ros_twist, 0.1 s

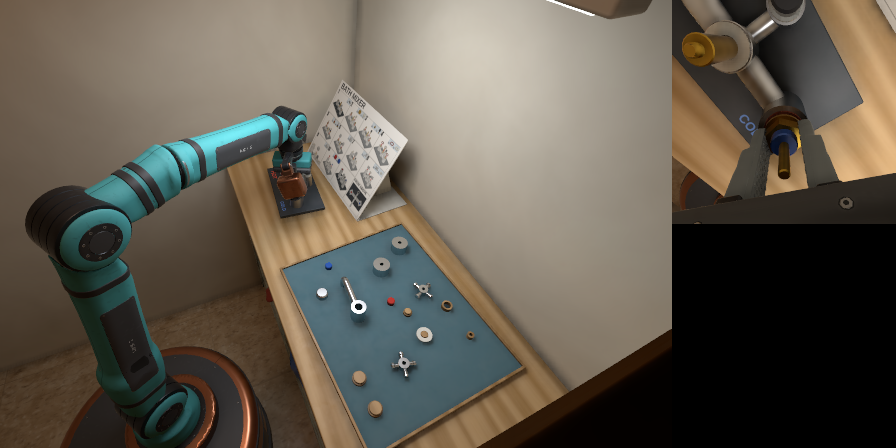R 700 162 87, 1 0 -100, 70 -72 0, 27. Camera 214 -563 825, 46 51 -73, 74 -67 0

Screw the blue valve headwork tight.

twist: {linear: {x: -0.002, y: -0.004, z: -0.001}, angular: {x: -0.02, y: 0.03, z: -0.12}}
gripper: {position: 0.016}
